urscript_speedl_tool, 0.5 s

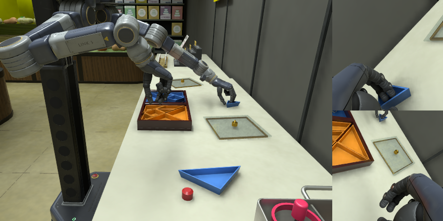R -34 248 738, -7 100 -5, 83 9 55, 15, tips 15 32 124, 24 61 125, 7 62 125, -10 40 66, -21 39 59. L 337 424 1224, 24 97 -9, -91 26 34, 14, tips 15 -32 124, 24 -61 126, 7 -61 125, -10 -40 66, -22 -39 59. Base. Camera 445, 0 36 93, 100 -1 0

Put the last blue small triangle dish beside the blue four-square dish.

speedl(in_tool([0.000, 0.000, 0.000, 0.00, 0.00, 0.00]), a=5) # right
rq_move(217) # right
set_thumb([0.000, 0.000, 0.000]) # right
set_index([0.000, 0.000, 0.000]) # right
set_middle([0.000, 0.000, 0.000]) # right
set_ring([0.000, 0.000, 0.000]) # right
set_little([0.000, 0.000, 0.000]) # right
speedl(in_tool([0.000, 0.000, 0.000, 0.00, 0.00, 0.00]), a=5) # left
rq_move(254) # left
set_thumb([0.000, -0.013, 0.000]) # left
set_index([0.000, 0.022, -0.002]) # left
set_middle([0.000, 0.018, -0.001]) # left
set_ring([0.000, 0.000, 0.000]) # left
set_little([0.000, 0.000, 0.000]) # left
set_base([0.000, 0.000, 0.000])
